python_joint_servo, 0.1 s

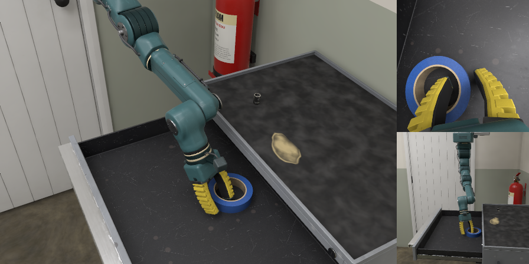R joints 79 19 32 28 9 -51 162, 79 -571 13, 20 -43 -88, -90 -43 0, 43. Torso joints 435. Base. Camera -286 -1164 812, 35 69 -64, 89 -45 0
arm.servo_j([1.376, 0.328, 0.555, 0.485, 0.150, -0.895, 2.828])
arm.gripper.move(0.043)
torso.move(0.435)
base.move(0.000, 0.000, 0.000)

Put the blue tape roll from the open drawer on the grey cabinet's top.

arm.servo_j([1.376, 0.327, 0.557, 0.486, 0.150, -0.896, 2.828])
arm.gripper.move(0.006)
